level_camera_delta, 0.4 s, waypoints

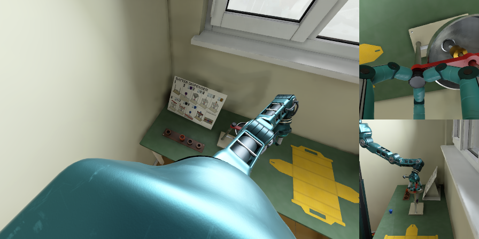R 489 640 280, 0 100 0, -35 0 94, 20, tips 0 -21 136, 14 8 135, -16 9 136. Base. Camera 875, 0 85 53, 100 0 0

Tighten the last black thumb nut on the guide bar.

R500500499500500500485t500511494i487492490m516491489 B500500500
